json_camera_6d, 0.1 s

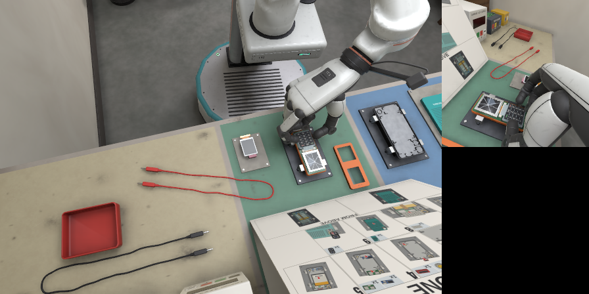R 210 -18 621, 5 68 74, -97 20 -12, 22, tips 23 36 154, 24 96 157, 9 62 105, -14 57 94, -30 55 85. Camera 605, 1 -35 -94
{"arm": {"position": [0.210, -0.018, 0.621], "rotation": [0.225, 0.711, -0.667, -0.973, 0.198, -0.118], "gripper": 0.022, "thumb": [0.023, 0.036, 0.154], "index": [0.024, 0.096, 0.157], "middle": [0.009, 0.062, 0.105], "ring": [-0.014, 0.057, 0.094], "little": [-0.030, 0.055, 0.085]}}

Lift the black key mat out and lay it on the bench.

{"arm": {"position": [0.210, -0.018, 0.621], "rotation": [0.225, 0.711, -0.667, -0.973, 0.198, -0.117], "gripper": 0.007, "thumb": [0.024, 0.047, 0.154], "index": [0.025, 0.084, 0.157], "middle": [0.009, 0.062, 0.105], "ring": [-0.014, 0.057, 0.094], "little": [-0.030, 0.055, 0.085]}}
